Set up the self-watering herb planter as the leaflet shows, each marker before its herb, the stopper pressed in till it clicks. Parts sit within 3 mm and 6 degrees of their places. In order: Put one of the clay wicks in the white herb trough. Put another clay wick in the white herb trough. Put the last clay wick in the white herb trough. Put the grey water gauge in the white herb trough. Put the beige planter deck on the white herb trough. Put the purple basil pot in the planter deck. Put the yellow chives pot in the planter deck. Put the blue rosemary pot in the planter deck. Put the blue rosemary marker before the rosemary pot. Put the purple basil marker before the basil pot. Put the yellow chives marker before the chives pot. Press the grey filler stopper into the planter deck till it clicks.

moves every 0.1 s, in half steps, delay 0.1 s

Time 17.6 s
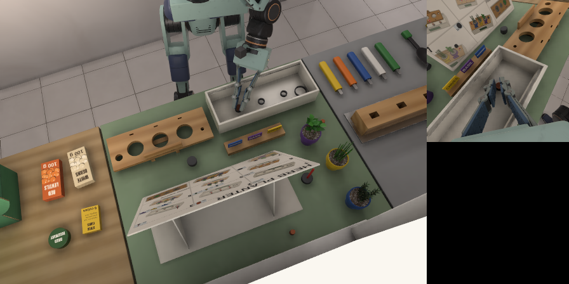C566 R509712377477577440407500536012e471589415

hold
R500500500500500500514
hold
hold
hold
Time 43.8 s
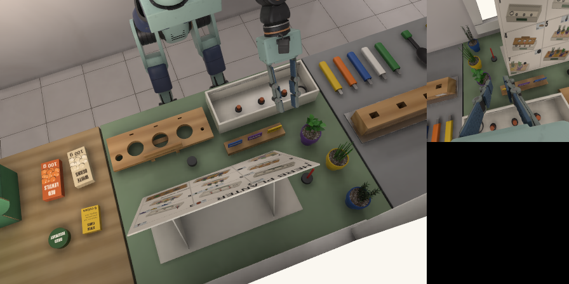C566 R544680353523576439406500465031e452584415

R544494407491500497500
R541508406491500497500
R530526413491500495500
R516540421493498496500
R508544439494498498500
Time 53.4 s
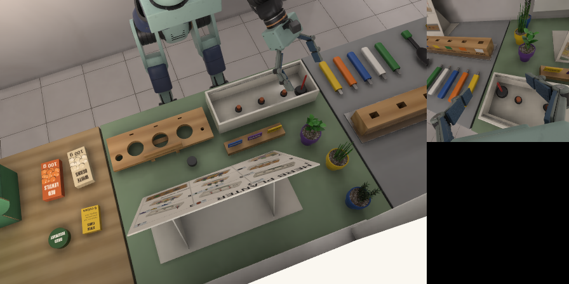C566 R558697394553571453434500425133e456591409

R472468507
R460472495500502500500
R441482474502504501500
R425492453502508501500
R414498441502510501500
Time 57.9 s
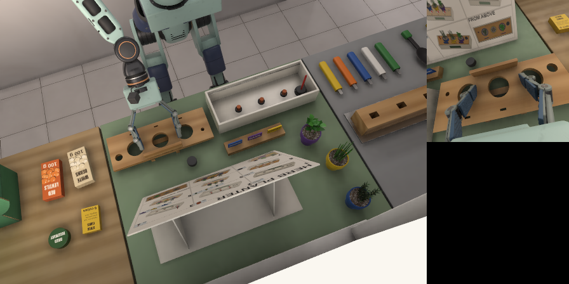C566 R447714347523576440407500464107e389597434

hold
R500480500
R498456499501502503500
R494428492499508502500
R494414487500516500500
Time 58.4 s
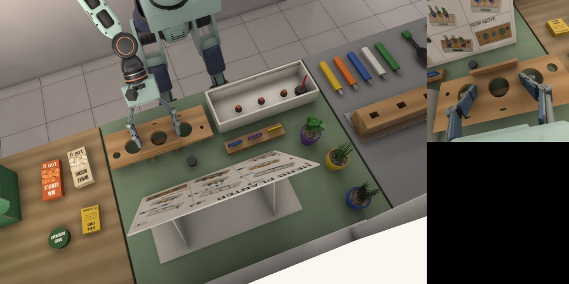C566 R446703346520577439405500468107e396588438

R516410497500526500500
R550416513499532502500
R576428526499534502500
R586440534500528500500
R591452537500516500500
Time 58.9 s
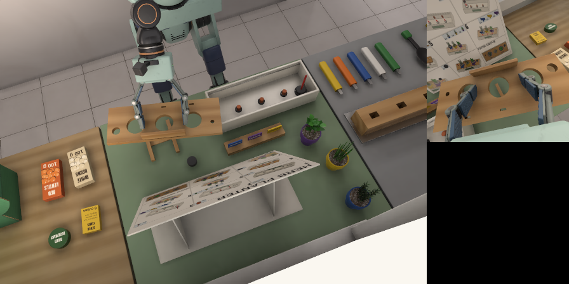C566 R460685351504577436400500493107e432567450

R594460541
R598470542500492500500
R600478543500484500500
R600486543501478498500
R605492546501474498500
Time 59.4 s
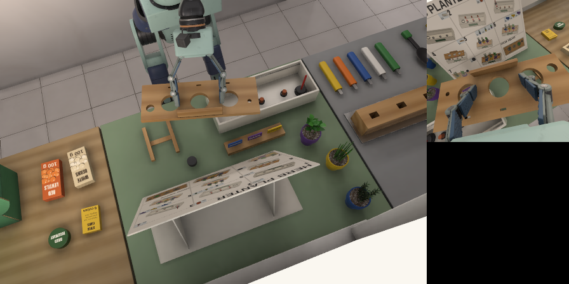C566 R487678363509577436401500486107e449563462

R602502548500474500500
R600510547502476501500e491502478
R598518548503480499500e476508445
R594522547501484498500e476516422
R594530547501488498500e490526406
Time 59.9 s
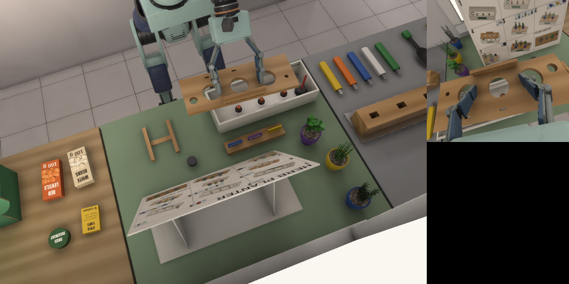C566 R513681376521577440406499467107e447565453

R585534542501492498500
R560536529
R530532517
R512522508
hold
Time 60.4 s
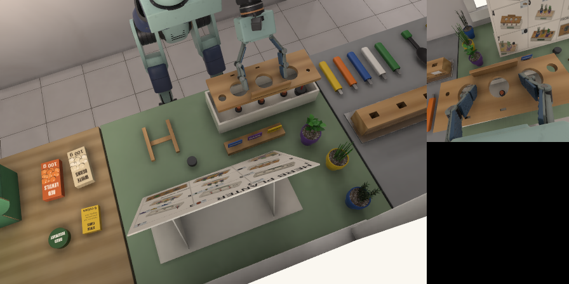C566 R527690384523577441407500464107e451572433

hold
hold
hold
R500508500498500499500
R499518502
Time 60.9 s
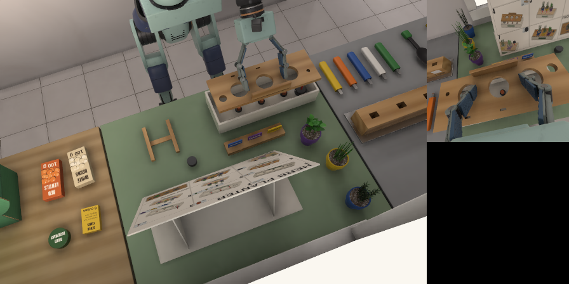C566 R527690384523577440407500464107e451572432

R499524502498498499500
R500526500
R500528500
R502526501
R501524503
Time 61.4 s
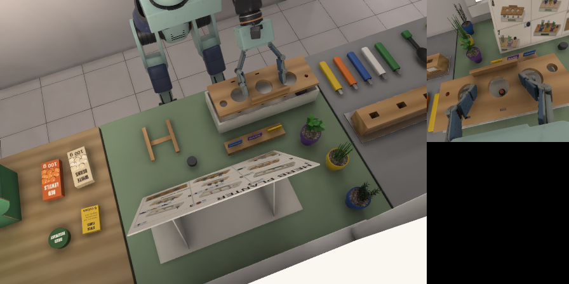C566 R527698384524576440407500464107e453578424

R499522502
R499514502
hold
hold
hold
hold
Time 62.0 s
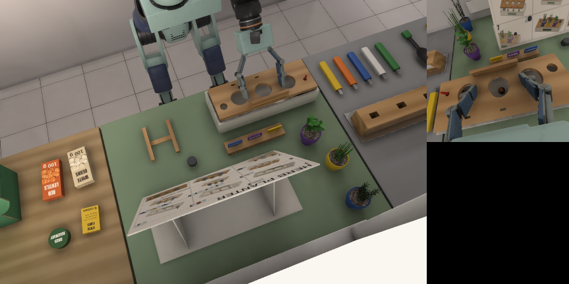C566 R527701384524576440407500464107e454580420

hold
R500498500501500498500
R498500499
R498504499
R498508499502500501500
R500510500
R499510502
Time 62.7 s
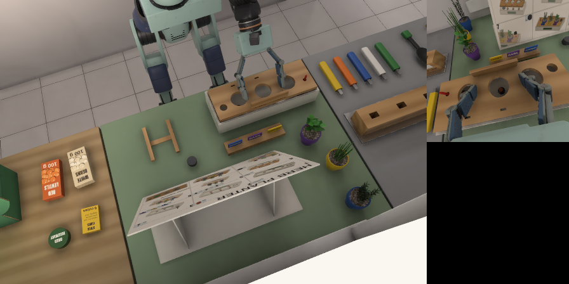C566 R527702383524577441407501464107e454581419

R499510502
R500510500
R500508500
hold
hold
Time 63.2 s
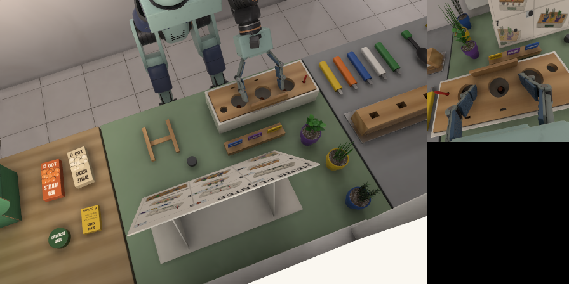C566 R527705384524577441407501464107e455583417

R500498500
hold
hold
hold
R500500500500500500524
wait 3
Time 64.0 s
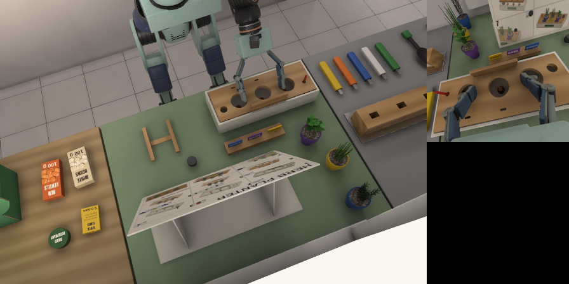C566 R527705384524577441407501464131e455583417

hold
hold
R499494502
R497476509
R499458510
R513448500498498499500
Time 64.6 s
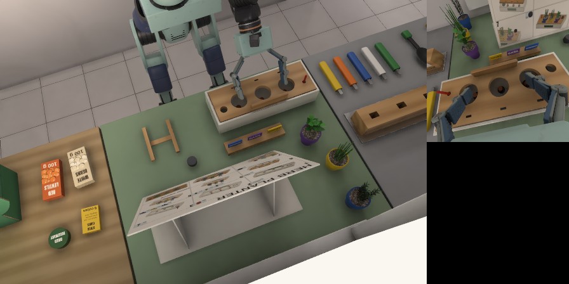C566 R526701385524577441407501463131e453578423

R533446484498494499500
R555444464496488499500
R570448444494482498500
R576466431494480498500e502524463
R575490424492480497500
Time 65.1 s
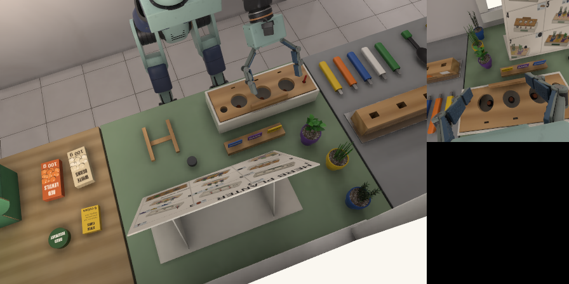C566 R539687376531574441411501454131e453577425

R565516423493482496500
R553532432495486496500
R536536451497492497500
R523530470496494499500
hold
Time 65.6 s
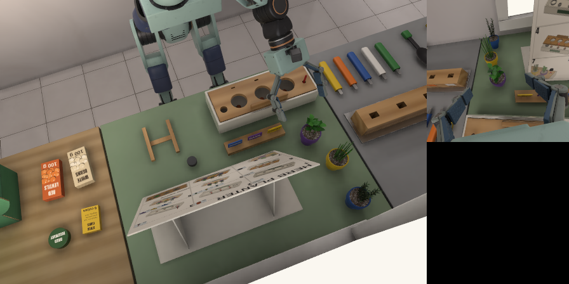C566 R554692359540572443417500444131e458589411

R501504496
hold
hold
R507516492501500498460
R513530486501502498460
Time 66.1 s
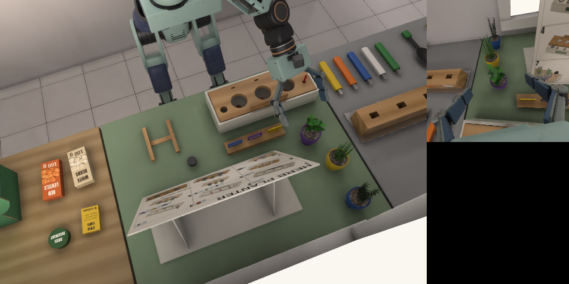C566 R555693358541571442418500443131e458590409

R515534482500502500460
R514532484500500500460
R512528485500498500469
R512526485
R511526487
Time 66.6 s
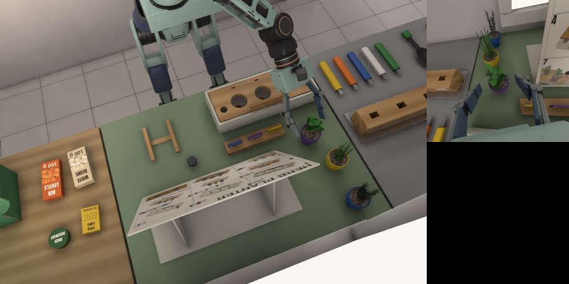C566 R559702353541571442418500443079e462598403

R509524486
R505514491
hold
hold
hold
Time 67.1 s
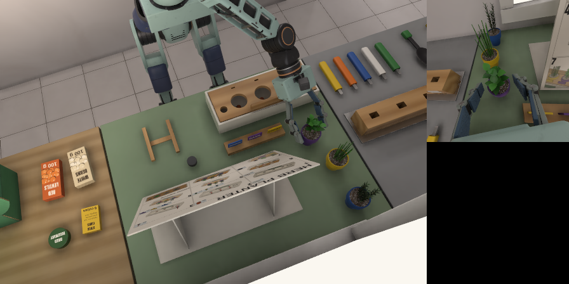C566 R560706351541571442418500443079e463601401

R500500500500500500467
hold
hold
hold
hold
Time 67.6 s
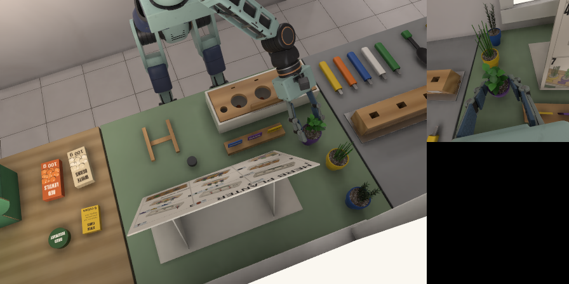C566 R560706351541571442418500443056e463601401

hold
hold
hold
R498478499500502500500
R493456502
R473444516500508500500
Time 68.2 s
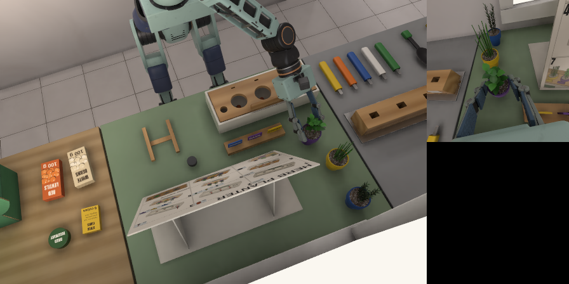C566 R560703351540571442418501443056e462598404

R450444529500518500500e474448540
R430442537498528499500
R423440539499532502500
R422438543499536502500
R422440543499538502500
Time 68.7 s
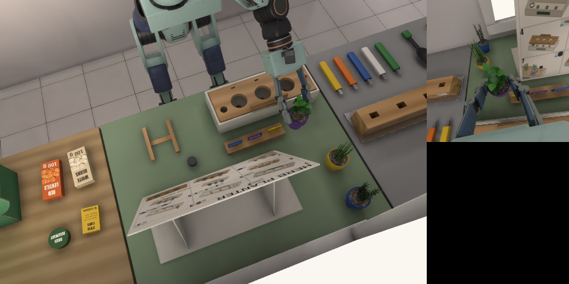C566 R544687360528571435408501461056e456581419

R420448542499540502500
R415458545500540500500
R409476549500540500500
R405494548499538502500e494474555
R414520542501532503500e497488527
